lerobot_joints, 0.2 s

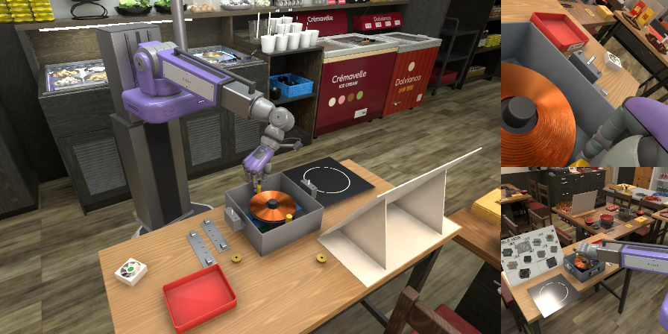R joints -7 80 100 -36 -89 106, 623 -38 80, 0 0 -100, -8 -100 0, 0, tips 15 35 122, 16 60 122, 7 32 71, -8 28 65, -17 31 56. Torso joints 706. Base. Camera 1161 -621 668, -59 60 -54, 71 70 0
{"j1.pos": -7.4, "j2.pos": 79.6, "j3.pos": 100.2, "j4.pos": -36.1, "j5.pos": -88.8, "j6.pos": 106.1, "grip.pos": 0, "thumb_x.pos": 14.7, "thumb_y.pos": 35.1, "thumb_z.pos": 121.5, "index_x.pos": 16.0, "index_y.pos": 60.4, "index_z.pos": 121.9, "middle_x.pos": 6.9, "middle_y.pos": 32.1, "middle_z.pos": 71.0, "ring_x.pos": -8.0, "ring_y.pos": 28.3, "ring_z.pos": 64.7, "little_x.pos": -17.0, "little_y.pos": 31.0, "little_z.pos": 56.4, "t1.pos": 706.2, "forward.pos": 0.0, "left.pos": 0.0, "turn_left.pos": 0.0}

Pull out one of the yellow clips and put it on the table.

{"j1.pos": -7.5, "j2.pos": 83.7, "j3.pos": 94.7, "j4.pos": -36.1, "j5.pos": -92.1, "j6.pos": 103.7, "grip.pos": 0, "thumb_x.pos": 21.8, "thumb_y.pos": 75.0, "thumb_z.pos": 96.4, "index_x.pos": 24.9, "index_y.pos": 19.7, "index_z.pos": 99.0, "middle_x.pos": 6.9, "middle_y.pos": 32.1, "middle_z.pos": 70.7, "ring_x.pos": -8.1, "ring_y.pos": 28.3, "ring_z.pos": 63.3, "little_x.pos": -16.6, "little_y.pos": 31.2, "little_z.pos": 57.1, "t1.pos": 706.3, "forward.pos": 0.0, "left.pos": 0.0, "turn_left.pos": 0.0}
